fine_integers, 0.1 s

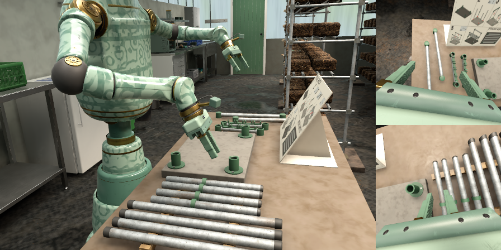R 489 -316 132, 47 0 -88, 1 -100 0, 27. L 476 456 277, 57 -15 -81, -26 -97 0, 110. Base. Camera 665 -1134 483, -28 91 -30, 96 28 -4
48914,-31642,13237,30448,124,7688,2712,47585,45595,27741,28875,-3822,9339,11000,0,0,0

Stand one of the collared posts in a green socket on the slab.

49301,-31673,9894,30435,126,7726,2712,47601,45601,27735,28875,-3823,9340,11000,-1,2,-1
